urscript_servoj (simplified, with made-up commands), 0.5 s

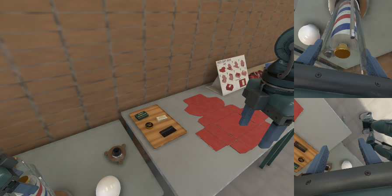R joints -2 140 5 125 -45 66 123, 330 -310 431, -1 0 -100, -100 9 1, 64. L joints 61 85 -75 122 -99 60 0, 395 330 240, 27 -21 -94, 61 79 0, 84. Torso joints 455. Base. Head -8 32. Camera 118 -12 685, 84 -12 -53, -14 -99 0
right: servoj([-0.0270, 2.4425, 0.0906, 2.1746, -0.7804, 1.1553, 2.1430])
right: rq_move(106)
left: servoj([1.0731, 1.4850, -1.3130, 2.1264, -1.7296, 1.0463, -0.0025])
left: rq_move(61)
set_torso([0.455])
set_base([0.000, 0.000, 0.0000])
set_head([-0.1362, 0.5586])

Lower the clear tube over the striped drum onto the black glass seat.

left: servoj([1.0466, 1.4748, -1.3296, 2.1179, -1.7594, 1.0131, 0.0056])
left: rq_move(72)
set_base([0.000, 0.000, 0.0002])
